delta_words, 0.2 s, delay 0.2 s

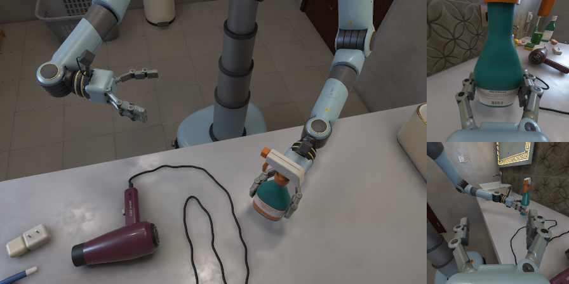R -126 550 502, 99 6 -11, -12 4 -99, 104. L 155 688 288, -58 17 -79, -81 1 59, 79. Camera 797, 3 83 56, 100 -3 0

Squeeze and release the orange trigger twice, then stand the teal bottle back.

R right 0 tipaway 0 L right 69 up 1 near 27 ccw 18 close 3
